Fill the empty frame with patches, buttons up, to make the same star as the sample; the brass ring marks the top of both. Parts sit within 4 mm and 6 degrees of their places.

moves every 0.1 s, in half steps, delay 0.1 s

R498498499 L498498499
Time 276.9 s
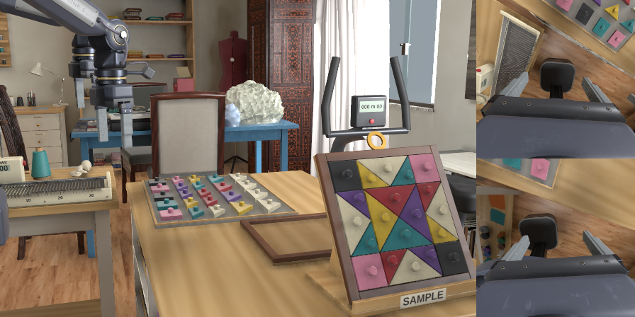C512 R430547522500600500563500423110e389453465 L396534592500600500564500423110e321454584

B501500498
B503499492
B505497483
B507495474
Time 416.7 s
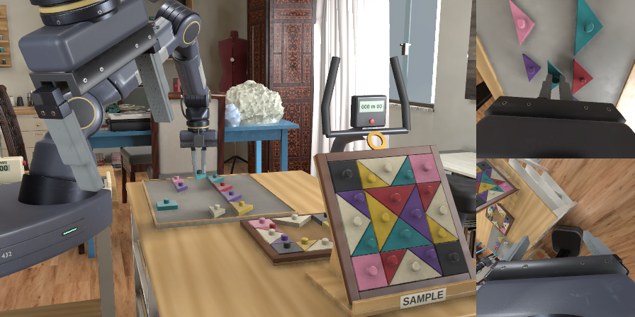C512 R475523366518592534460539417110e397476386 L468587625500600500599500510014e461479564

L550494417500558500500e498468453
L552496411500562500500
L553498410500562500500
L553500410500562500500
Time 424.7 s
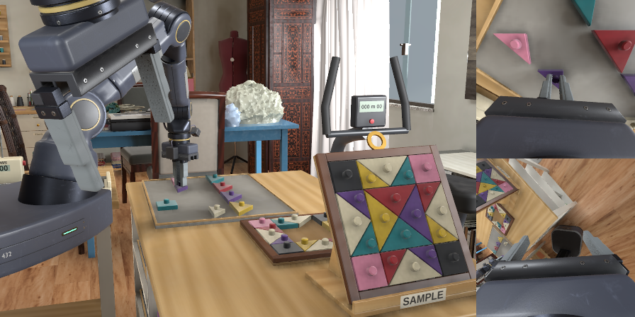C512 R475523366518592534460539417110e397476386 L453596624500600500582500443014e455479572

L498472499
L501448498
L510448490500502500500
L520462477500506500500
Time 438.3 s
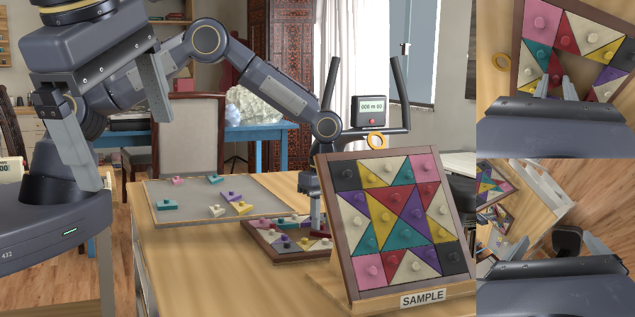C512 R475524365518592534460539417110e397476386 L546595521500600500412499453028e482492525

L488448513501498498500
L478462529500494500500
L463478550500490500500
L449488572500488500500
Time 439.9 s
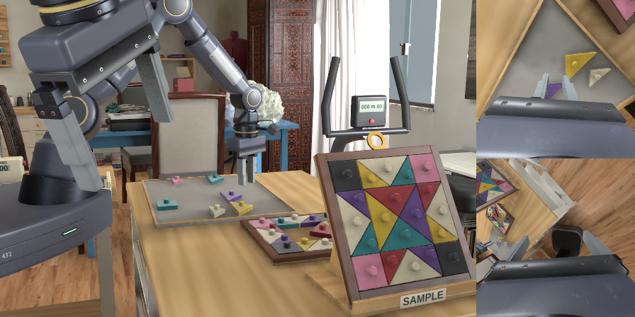C512 R475523366518592534460539417110e397476386 L500585586500600500437500422028e456469555

L451518566500488500500
L466524545500492500500
L482518524
hold
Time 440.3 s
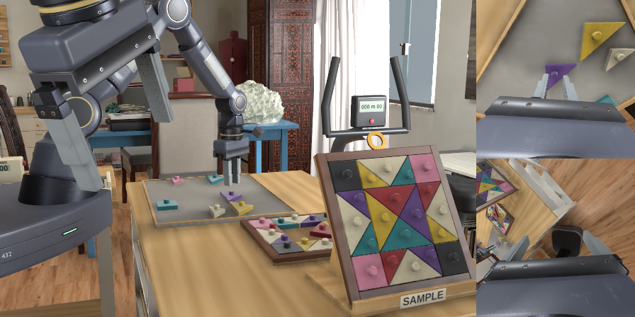C512 R475524366518592534460539417110e397476386 L493589597500600499443500418028e456471560

hold
hold
L496516499502500501500
L496534499
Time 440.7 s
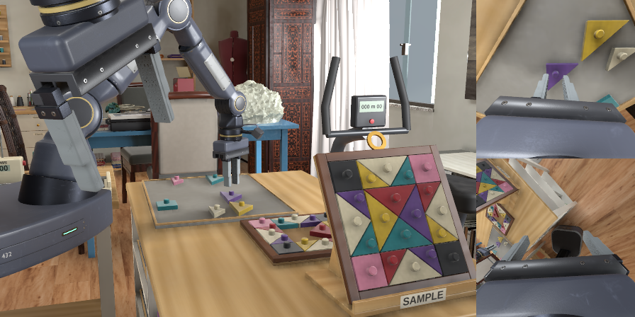C512 R475524366518592534460539417110e397476386 L493590597500600500443500418028e456472561

L497532500
L499520502500500500485
L500508500
L498502499
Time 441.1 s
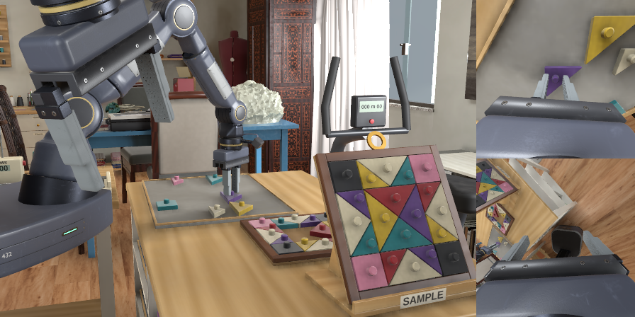C512 R475523366518592534460539417110e397476386 L493596597499600500443500418028e459476562

hold
hold
L497498500500500500497
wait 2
L498494499
L498470499
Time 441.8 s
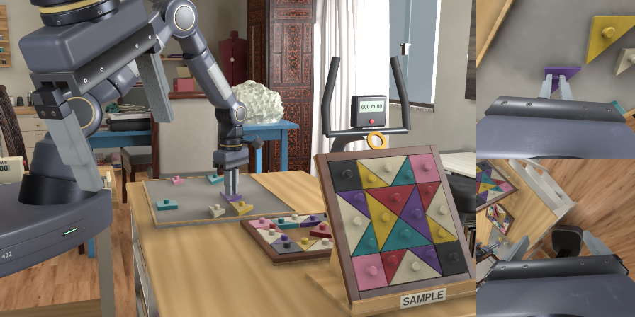C512 R475523366518592534460539417110e397476386 L493597597499600500443500418014e460476562

L500446497
L504448488501494498500
L512462471500484500500
L526476449500472500500
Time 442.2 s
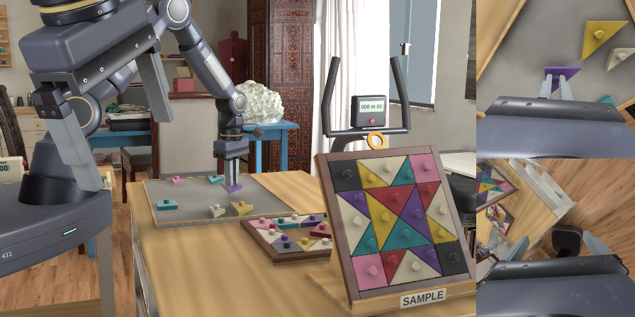C512 R475523366518592534460539417110e397476386 L493588596500600501444500417014e456471559

L537486430500464500500
L545494416500458500500e524496448
L548498409500452500500
L550498407500450500500
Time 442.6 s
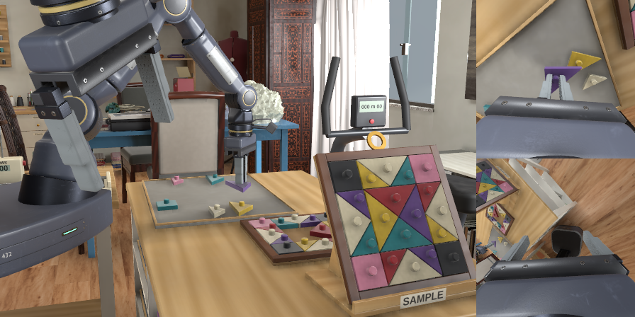C512 R475524366518592534460539417110e397476386 L501585582499600500467500406014e458468551

L547498408498452499500
L547498410498452499500
L548498409500452500500
L550500407500452500500
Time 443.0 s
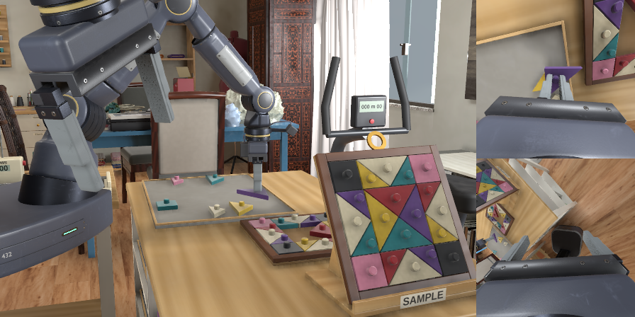C512 R475523366518592534460539417110e397476386 L512585561500600500503500400014e463469539

L550500407501450498500
L547498410501450498500
L550498407498450499500
L550498407498452499500
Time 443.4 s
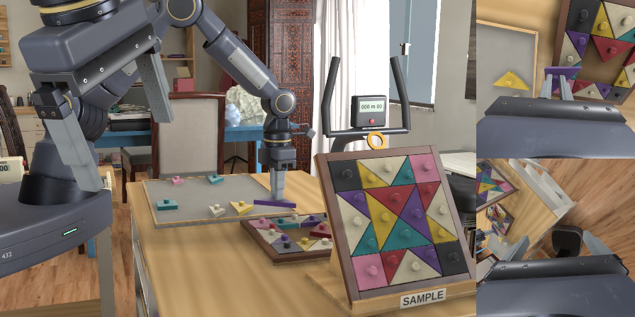C512 R475524365518592534460539417110e397476386 L525585538500600500544501410014e470474520

L547498410498454499500
L545502414500454500500
L542508421500456500500e519544434
L535514434498464499500
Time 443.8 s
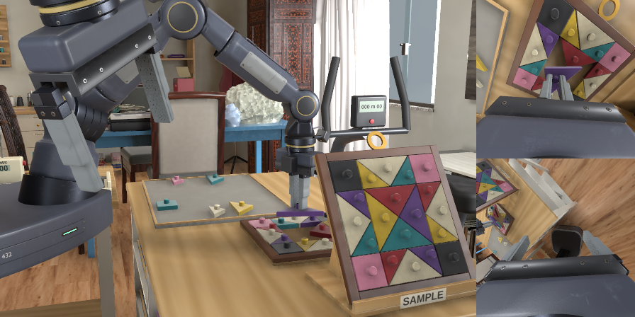C512 R475524365518592534460539417110e397476386 L534585521499600500569500428014e472479510

L524518455498476499500
L511512478500488500500
hold
hold
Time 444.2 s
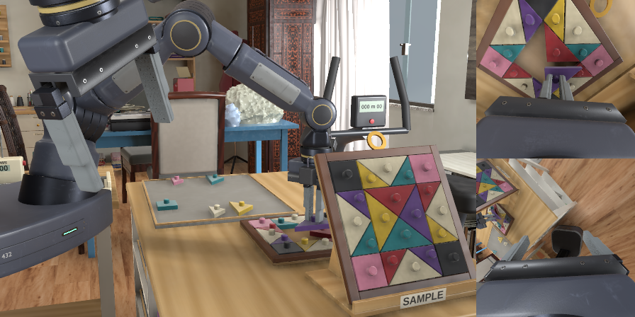C512 R475524365518592534460539417110e397476386 L540589510499600500582501443014e475487502

hold
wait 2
L498500503
hold
L499498502
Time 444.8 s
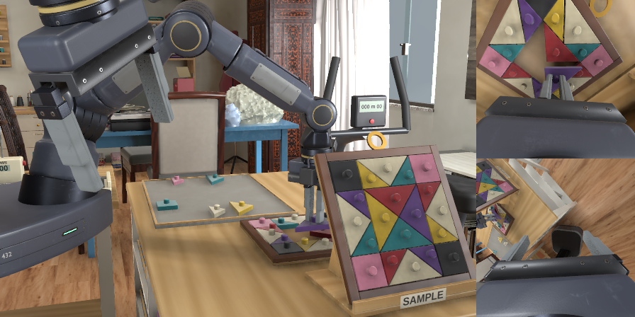C512 R475524365518592534460539417110e397476386 L540589510499600500582501443014e475486502

hold
L499498502
hold
L497506500
L497520500501498498500
L496528502
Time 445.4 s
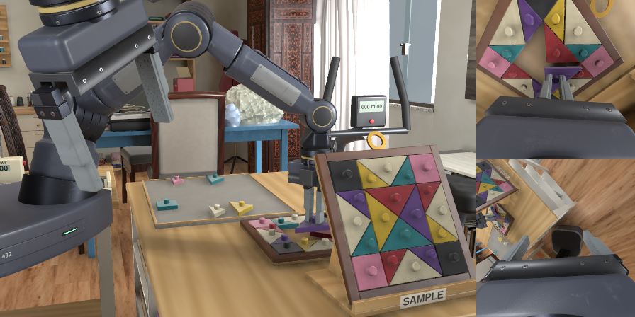C512 R475524365518592534460539417110e397476386 L540590511499600500582500443014e475487502

L497524500
L500518500
L503512500
L503508500
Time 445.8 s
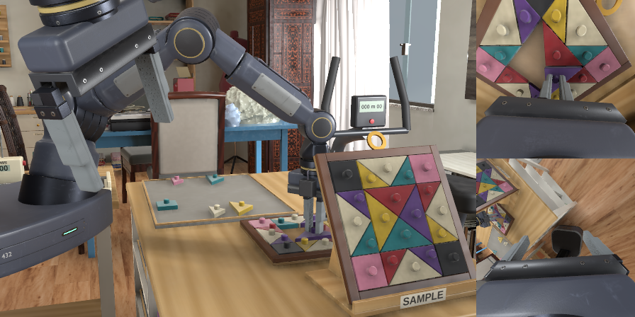C512 R475524365518592534460539417110e397476386 L540595511500600500582500443014e477490501

L500504500
L497500500498500499514
hold
L499498502
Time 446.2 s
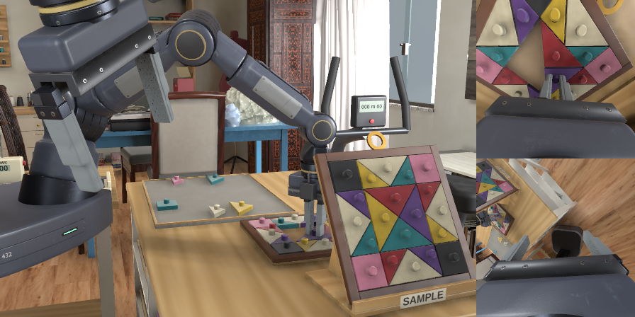C512 R475524365518592534460539417110e397476386 L540596510500600500582500443014e478491501

hold
hold
hold
L498484499
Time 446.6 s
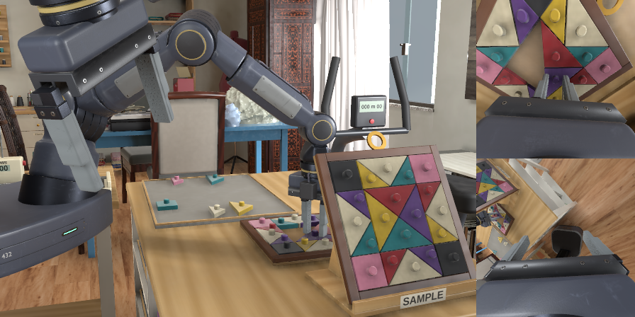C512 R475524365518592534460539417110e397476386 L541596511500600500582500443028e478491502

L497456500
L493446510
L483454522
L470470540
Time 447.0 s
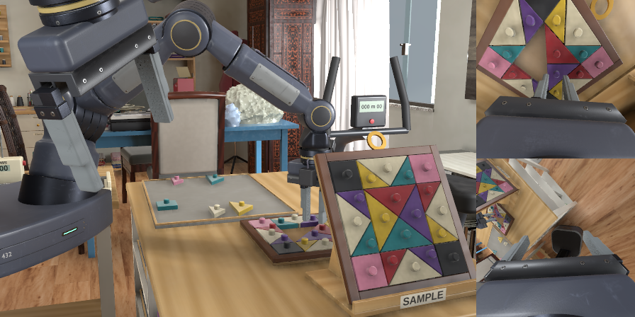C512 R475524365518592534460539417110e397476386 L540588512500600500582500443028e475486502

L455484564
L443492582
L435496596
L431498598
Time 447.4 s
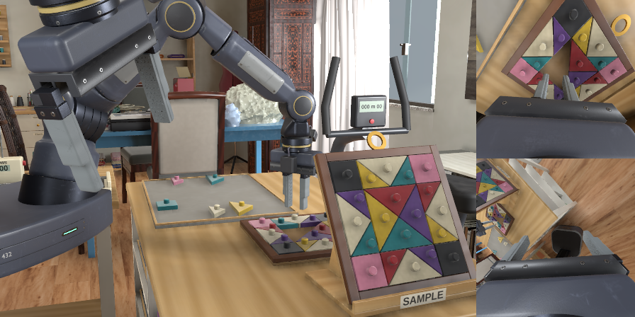C512 R475524365518592534460539417110e397476386 L529585526500600500582499443028e471478509

L432500597
L432498597
L434498595
L432502594e485486546
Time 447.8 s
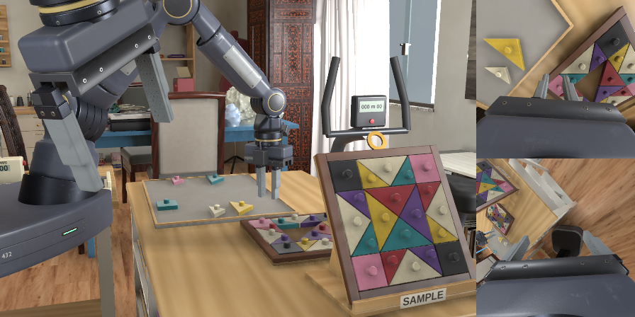C512 R475524365518592534460539417110e397476386 L515585548501600500582499443028e466471522

L436506589e489492544
L447512578
L456522562
L471524538
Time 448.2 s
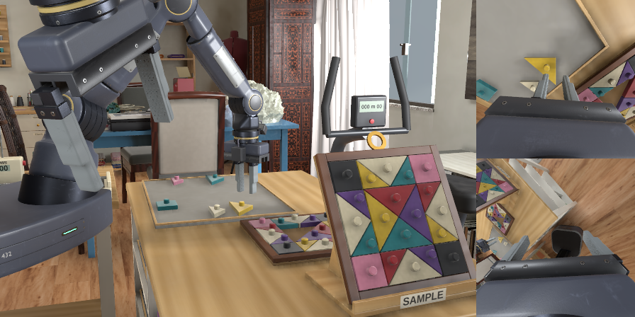C512 R475523366518592534460539417110e397476386 L503587566501600500582499443028e463468533

L488512516
hold
hold
hold
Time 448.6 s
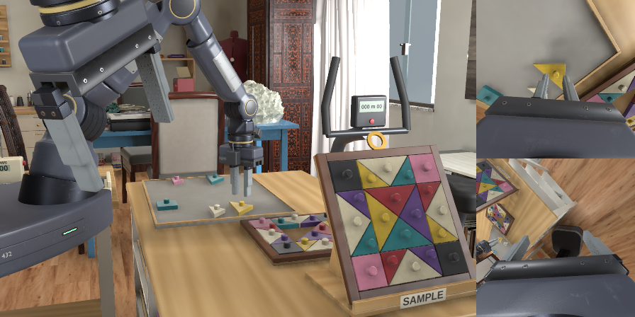C512 R475524365518592534460539417110e397476386 L500590569500600500582500443028e464470537

hold
L498498499
hold
L498498499
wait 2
L497518500
L497534500
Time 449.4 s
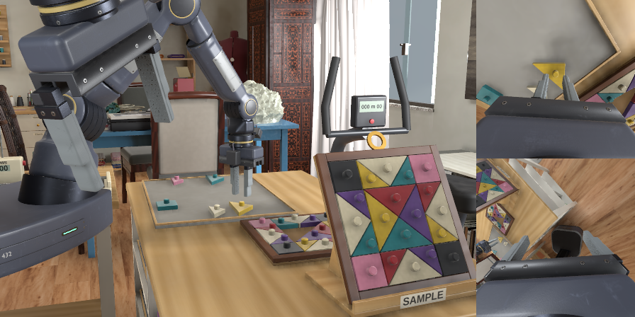C512 R475524366518592534460539417110e397476386 L500590569500600500582500443028e464469536

L497532500
L499520502500500500485
hold
hold
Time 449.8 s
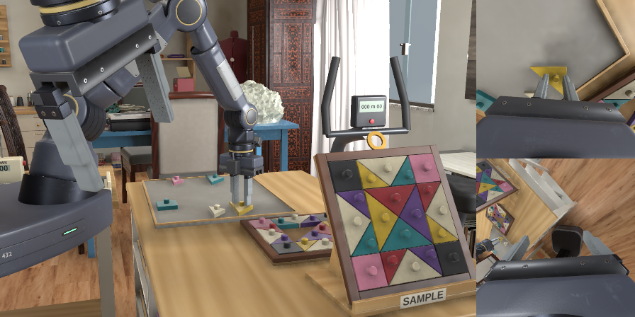C512 R475524366518592534460539417110e397476386 L500596569500600500582500443028e468473538

hold
hold
hold
L498494499
L498470499
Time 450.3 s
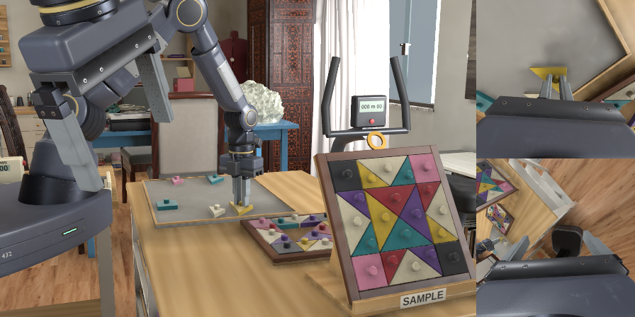C512 R475524366518592534460539417110e397476386 L500596569500600500582500443014e468473538

L498448499500502500500
L504450491500510500500
L513464482500522500500
L526478469500536500500
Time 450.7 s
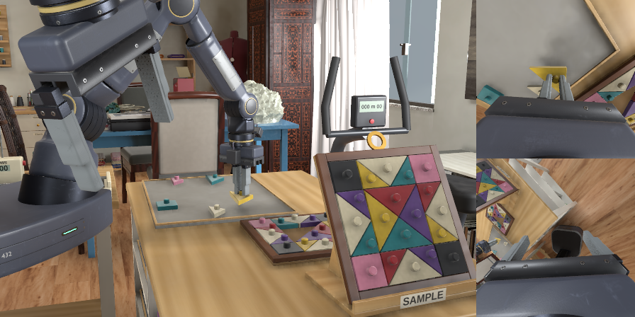C512 R475523366518592534460539417110e397476386 L501588568500600500580500441014e463469536

L536488455500548500500
L544494445500556500500
L546498442500560500500
L547498440500562500500
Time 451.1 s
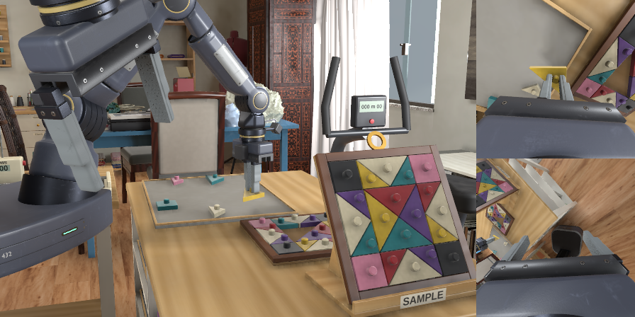C512 R475524365518592534460539417110e397476386 L509585559500600500556500417014e463468533

L547498440500560500500
L548498439500562500500
L547500440500562500500
L548500439498562499500
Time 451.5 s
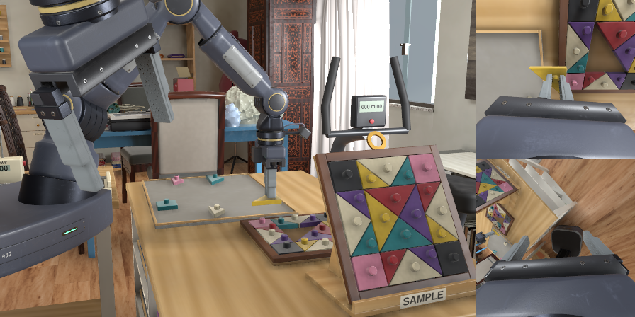C512 R475524365518592534460539417110e397476386 L519585546500600500512500401014e466471530

L547500440498562499500
L545500444500560500500
L541506448501554498500
L534514458500544497500
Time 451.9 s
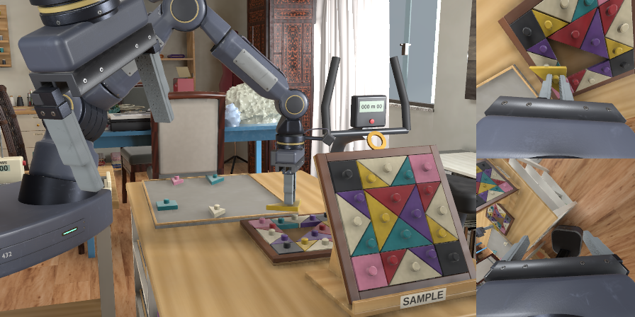C512 R475524365518592534460539417110e397476386 L531585532500600500461500408014e472477527

L523520470498532499500
L511512486500516500500
hold
hold
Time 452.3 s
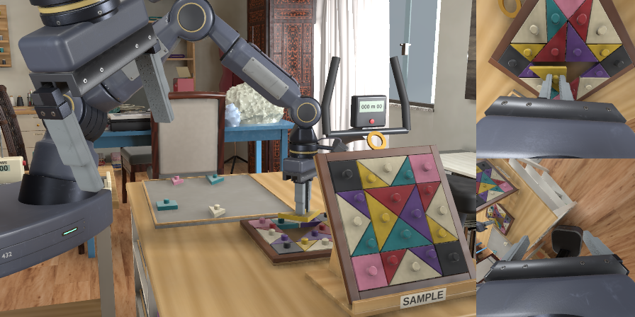C512 R475524365518592534460539417110e397476386 L536589526500600500444500417014e475480526

hold
hold
hold
L500514500
L500528500
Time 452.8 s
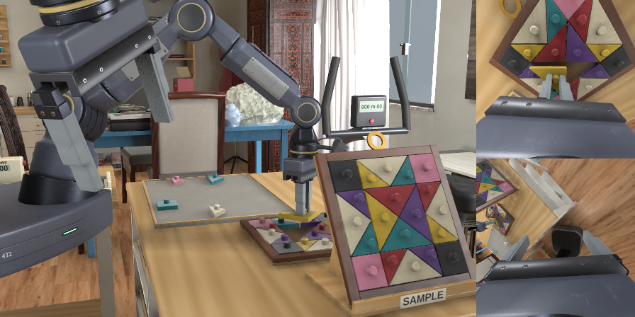C512 R475523365518592534460539417110e397476386 L536590526500600500444500417014e475481526

L499528502e514520491
L497522500
L499514502
L498510503
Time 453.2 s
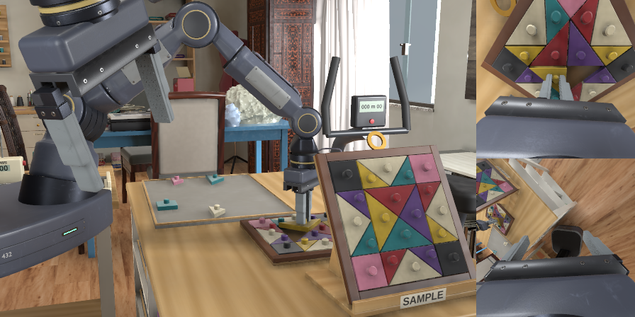C512 R475524365518592534460539417110e397476386 L536595526500600500444500417014e477483524

L499506502
L499502502500500500514
L499500502
hold
